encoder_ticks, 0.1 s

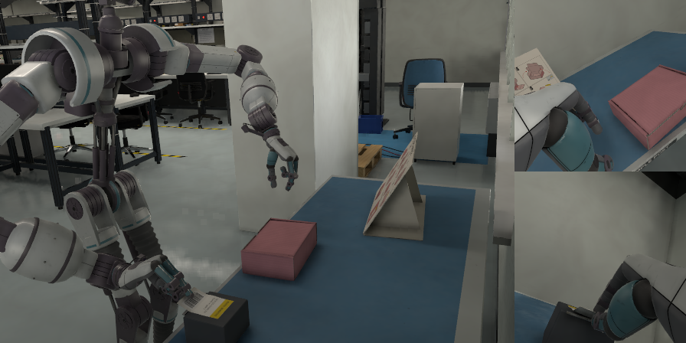R joints 11 66 -57 110 -77 -67 142, 520 -385 92, 85 1 -52, 52 -19 84, 0, tips 22 49 153, 25 66 154, 9 54 80. L joints 81 74 -102 129 33 -41 73, 508 235 165, -4 -20 -98, -98 19 0, 22, tips 21 -28 153, 22 -88 154, 9 -54 93. Torso joints 548. Base. Camera 1155 -1194 714, -44 85 -30, 90 44 -6
2176,2803,1399,3301,1170,1281,3661,0,22,49,153,25,66,154,9,54,80,2975,2888,886,3514,2419,1581,2875,22,21,-28,153,22,-88,154,9,-54,93,548,0,0,2048

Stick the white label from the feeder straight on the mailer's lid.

2173,2851,1414,3372,1234,1291,3618,1,22,55,151,26,58,152,9,56,79,2974,2888,885,3514,2418,1581,2875,23,21,-28,153,22,-88,154,9,-54,93,548,0,0,2048
